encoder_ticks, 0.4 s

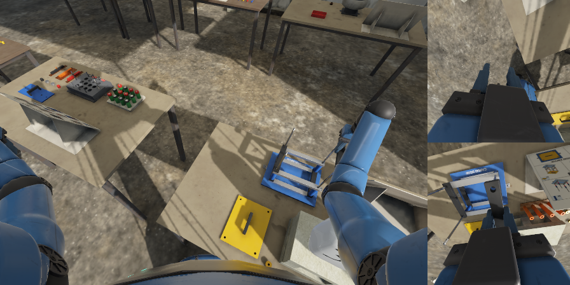R joints 34 36 75 0 -112 -8, 539 -525 315, 0 0 -100, -44 -90 0, 23. L joints 52 50 65 -5 -105 -27, 467 732 412, 5 19 -98, 45 -88 -15, 40. Torso joints 783. Base. Head 0 54. Camera 103 0 979, 58 0 -81, 0 -100 0
2434,2462,2902,2047,779,1957,23,2635,2622,2793,1994,848,1744,40,783,0,0,2048,2049,2666

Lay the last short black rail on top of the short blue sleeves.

2434,2458,2893,2047,791,1957,0,2635,2622,2793,1994,848,1744,40,783,0,0,2048,2048,2666
